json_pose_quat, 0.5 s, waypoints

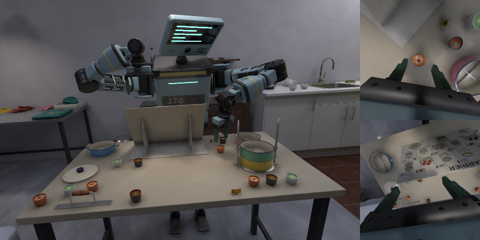R 319 -223 1165, 0 -1 -100, 0 100 -1, 110. L 355 172 904, -13 -7 -99, -52 85 1, 62. Base. Camera 1265 -74 1287, -96 4 -29, 5 100 -5
{"right": {"position": [0.319, -0.223, 1.165], "rotation": [0.002, 0.000, 1.000, -0.004], "gripper": 0.110}, "left": {"position": [0.355, 0.172, 0.904], "rotation": [0.073, 0.269, -0.960, 0.017], "gripper": 0.062}, "base": [0.000, 0.000, 0.000]}

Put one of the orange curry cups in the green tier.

{"left": {"position": [0.358, 0.171, 0.850], "rotation": [0.070, 0.269, -0.960, 0.020]}}
